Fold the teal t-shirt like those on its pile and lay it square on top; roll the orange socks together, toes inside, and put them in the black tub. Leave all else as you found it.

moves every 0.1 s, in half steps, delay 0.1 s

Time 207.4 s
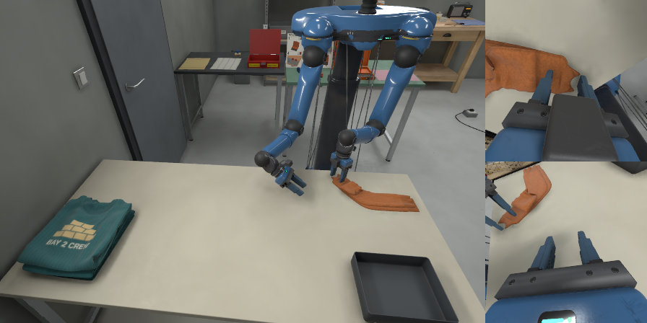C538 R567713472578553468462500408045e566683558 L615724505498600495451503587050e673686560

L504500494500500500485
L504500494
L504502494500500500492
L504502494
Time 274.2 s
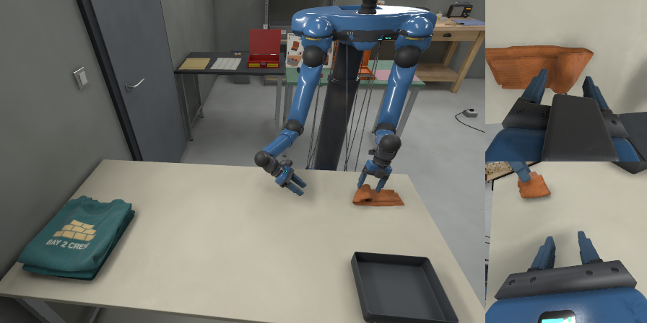C538 R567713472578553468462500408045e566683558 L639712472485598487403488520072e679683547

L494490500490508468500
L490496502490510466494
L488498505493508470500
L490498502495506478500
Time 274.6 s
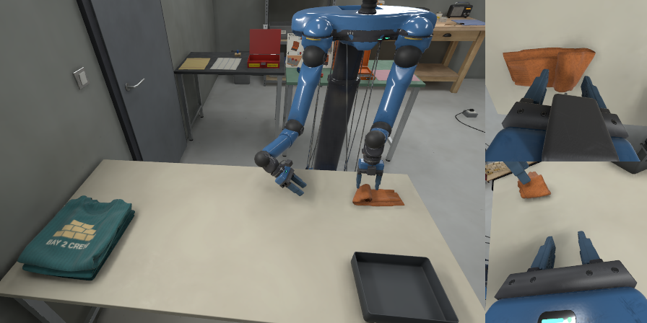C538 R567713472578553468462500408045e566683558 L637710473507598480404513526066e673682547

L494498502497504488500
hold
hold
L502500500
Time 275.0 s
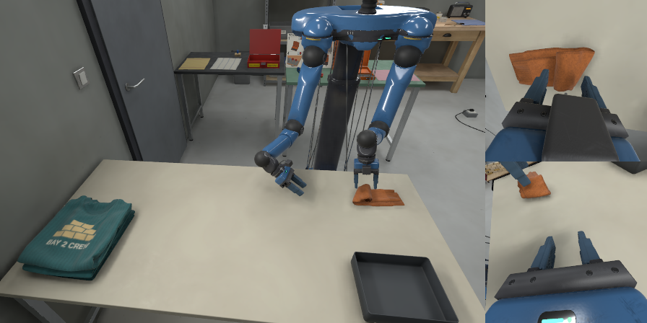C538 R567713472578553468462500408045e566683558 L636710473515597478406520528066e670681547

hold
hold
L492500500500502500495
L484502501500502500488
